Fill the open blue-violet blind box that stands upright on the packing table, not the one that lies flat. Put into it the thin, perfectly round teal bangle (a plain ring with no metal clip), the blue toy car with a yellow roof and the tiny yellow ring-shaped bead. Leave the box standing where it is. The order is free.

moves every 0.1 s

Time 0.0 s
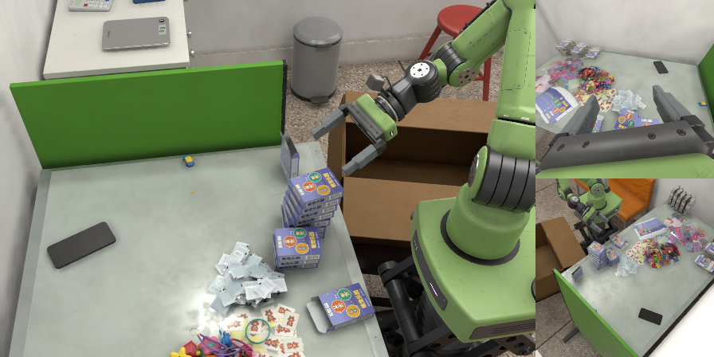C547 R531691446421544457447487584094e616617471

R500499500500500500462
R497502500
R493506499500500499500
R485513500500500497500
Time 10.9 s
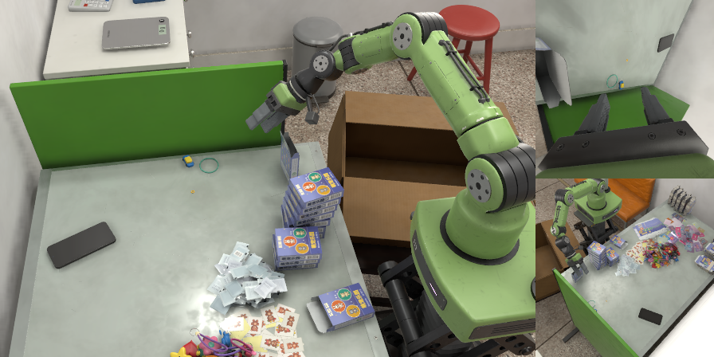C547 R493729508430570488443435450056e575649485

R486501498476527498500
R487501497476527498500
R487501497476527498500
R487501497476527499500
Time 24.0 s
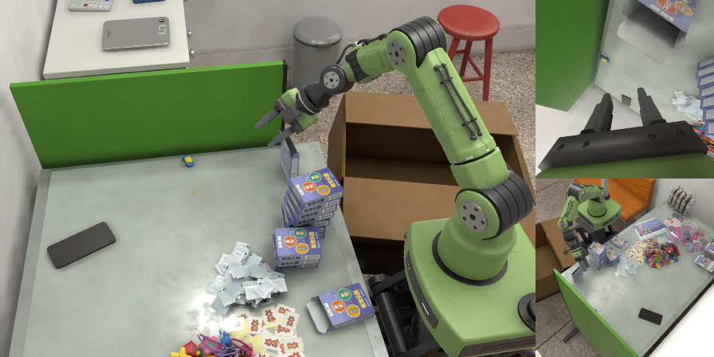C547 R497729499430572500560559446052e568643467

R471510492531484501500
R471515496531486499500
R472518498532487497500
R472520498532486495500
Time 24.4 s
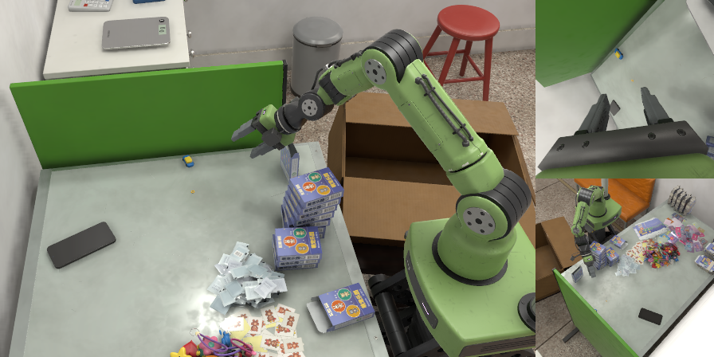C547 R485735497429568517568573493056e556646459

R472520498531486494500
R473520497530486492500
R473520496530485491500
R473520496529485490500
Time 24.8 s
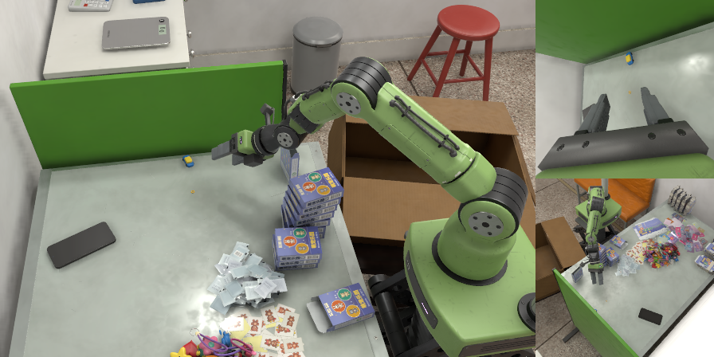C547 R472744495430565531571558540056e542656450

R473521496528485489500
R473521495527485488500
R475520494526486487500
R479517495522488489500
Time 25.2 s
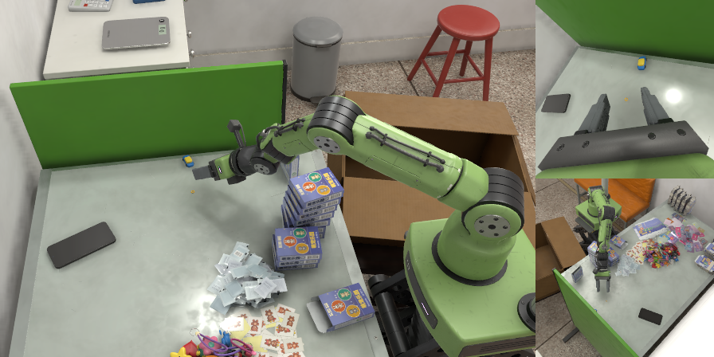C547 R462753493432562540566527570056e532669439

R483513496517491491500
R489509497512494493500
R494505498507496496500
R498502500
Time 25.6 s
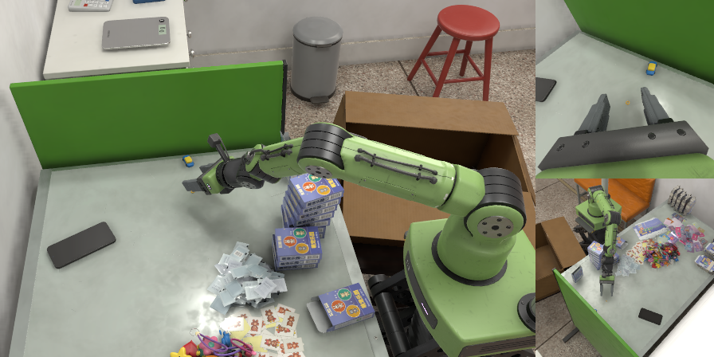C547 R455758491434560546558501582056e528678434

R500499500501500500500
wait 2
R501499500
hold
R501499501
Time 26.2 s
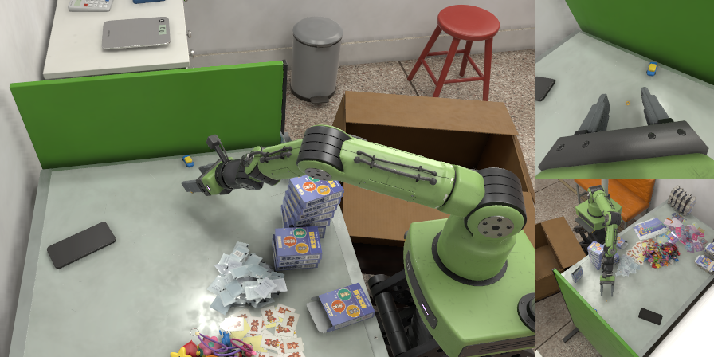C547 R454759491434559546558500582056e528678433

R501500501
hold
R501499500
hold
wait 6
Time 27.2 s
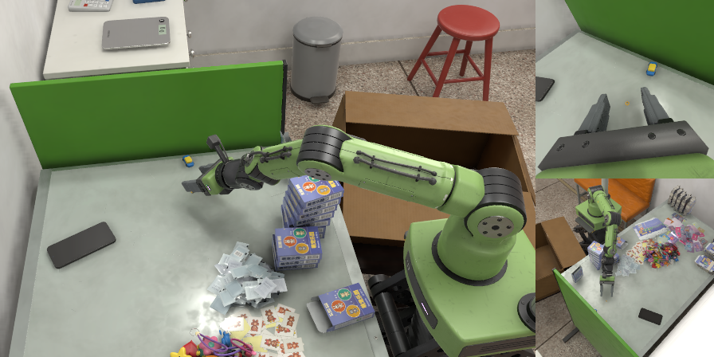C547 R454759492434559546558500582056e528678433

R499503501500500500468
R497508503
R495514504
R493517505500500499500
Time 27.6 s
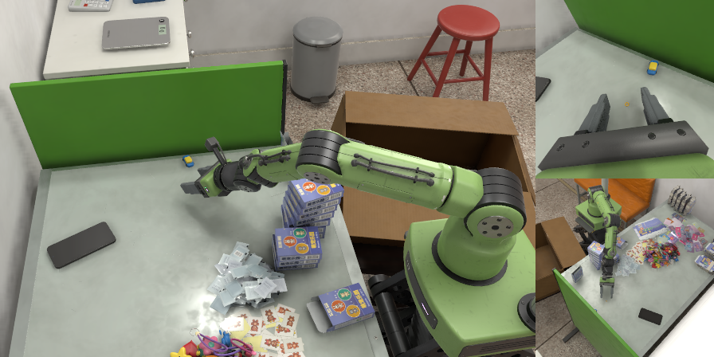C547 R453763493435560546558500582050e528683435

R494517504
R497514503
R499509501
R500505500
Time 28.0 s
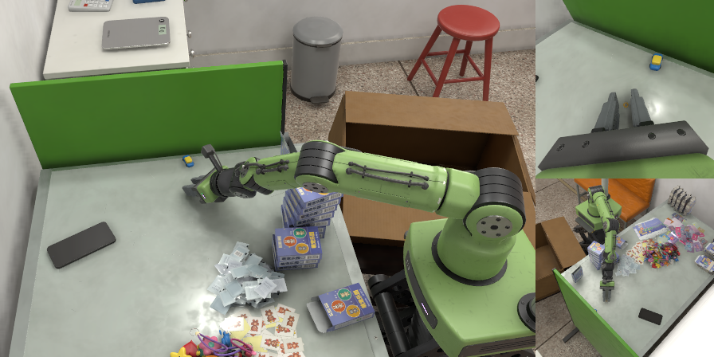C547 R451769494435560547558499581024e527691436

hold
hold
R501499499500500500484
hold
hold
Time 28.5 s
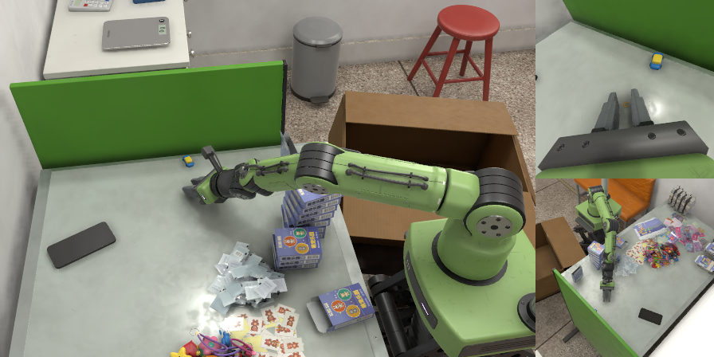C547 R450770494435560547558500581021e527692436

R501499500
R501499501500500500500
hold
R501499500500500500497
hold
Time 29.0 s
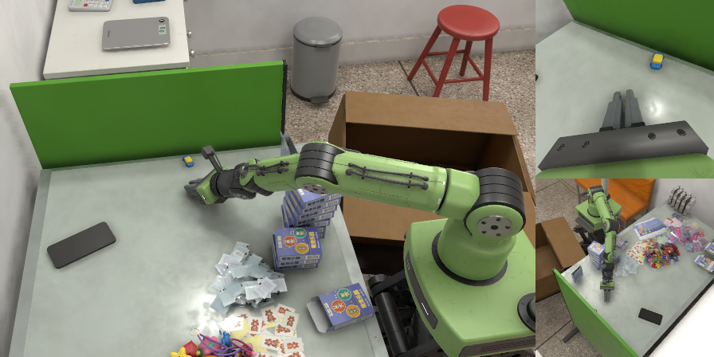C547 R450770494435560546558500582009e527692437

hold
R502493500499500501500
R504486500497502502500e502484505
R512478502491506505500e505470507
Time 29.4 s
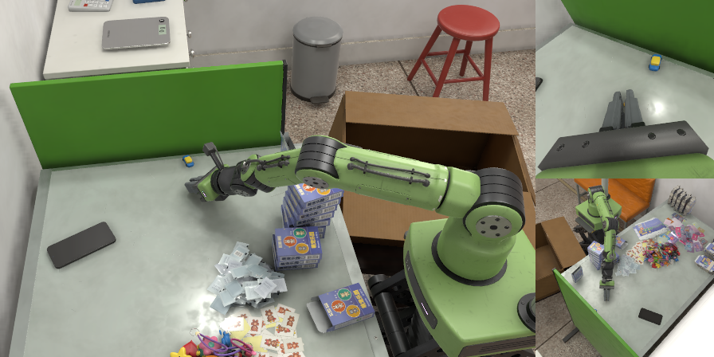C547 R451767494435560546560504580009e528688437

R521475502484511509500e507463511
R528474501478516512500
R532476501474519514500
R534478502473520515500
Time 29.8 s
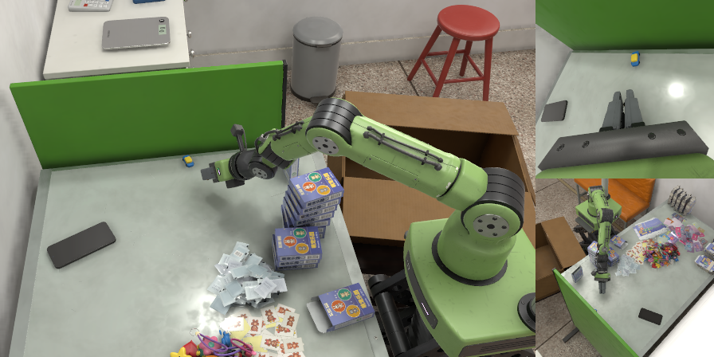C547 R462757495434563542571534561009e533671443

R534479503472520514500
R535479504471520513500
R535478505471519512500
R536478506470519512500
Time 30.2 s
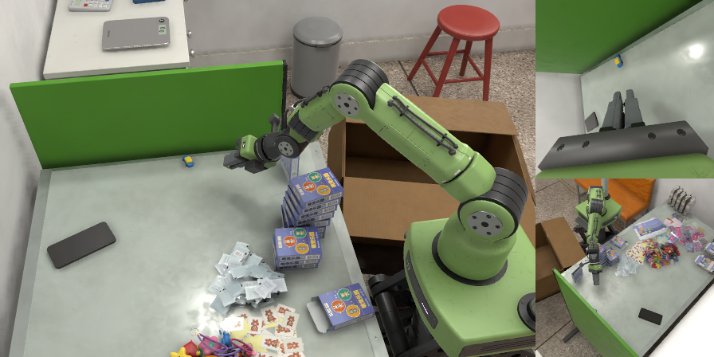C547 R478748497433566533573568512009e543656453

R536478507470519511500
R537477508469518509500
R537477509468517508500
R537477511468516506500
